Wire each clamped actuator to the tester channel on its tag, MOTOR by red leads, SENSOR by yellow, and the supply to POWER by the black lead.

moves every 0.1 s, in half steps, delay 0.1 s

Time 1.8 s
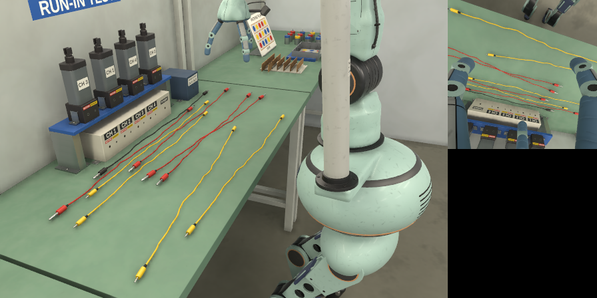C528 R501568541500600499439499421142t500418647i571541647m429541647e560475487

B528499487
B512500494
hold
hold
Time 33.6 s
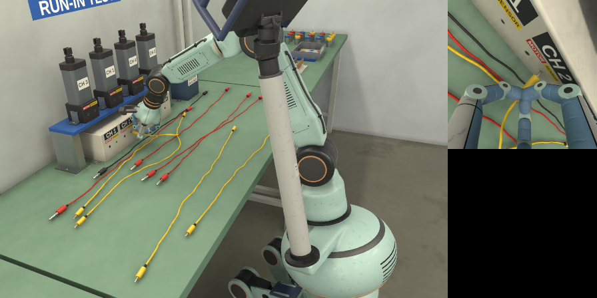C528 R423643550460588527510475596000t500493633i507503630m495508634e523551508

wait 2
R495500503503500505500
R491500503505500512500
R491500503507500517500i490495493m514488486
R491500503507500517500m513488487
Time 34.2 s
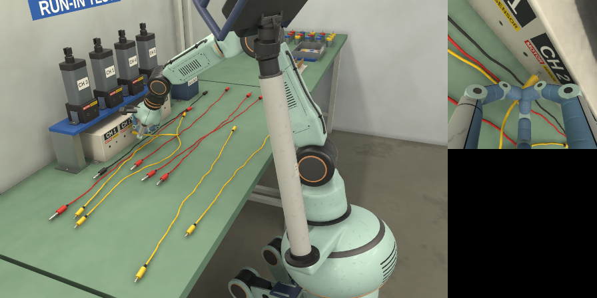C528 R421643551455585529511473596000t500493633i507503630m495508634e524551508

R484498506505500512500m514488486
R476498510t500513490i488494491m515487484
R478498510t500514489i487493489m517486482
Rt500515489i486493489m518485481
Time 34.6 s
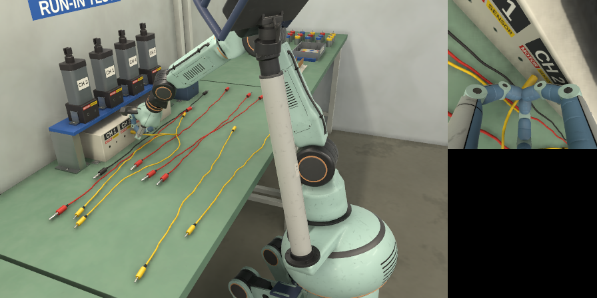C528 R420642551451581531513471595000t500492633i507503630m494507634e524551508

hold
hold
R493500504t500513491i488494491m516488484
R500500500t500503495i497499497m505493491
R502500501t500492499i507505502m493501497
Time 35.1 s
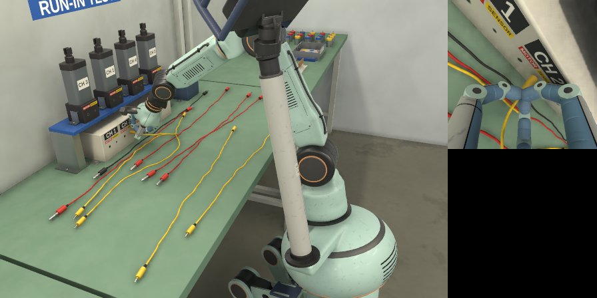C528 R420642551450581532513471595000t500492633i507503630m495507634e524551508

R504498499t500488501i511507503m489503499
R512482495t500487502m487504500
R519466491t500493501m491503501
R538458486t500498499m496501500
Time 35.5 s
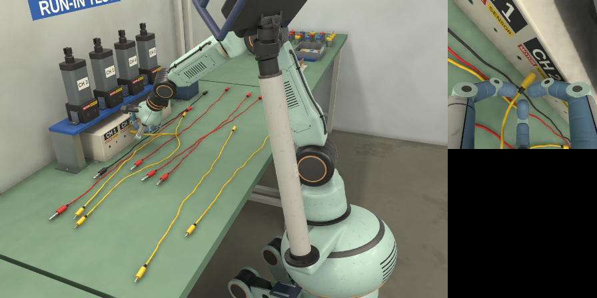C528 R422639550450580532513471595024t500479634i517509633m483510632e528549507

R556456488498504499500t500501499i500501500m500499500
R554466516494520500500m501500500
R543484551488538498500m501500500
R532498574485550500500
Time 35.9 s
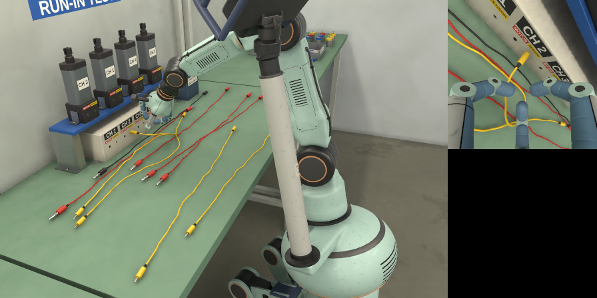C528 R433632554455582535527476593024t500480633i517510633m483510632e536546504

R528502588485558500500
R527502592485558500500
R529502592487558500500
R531502591489558501500
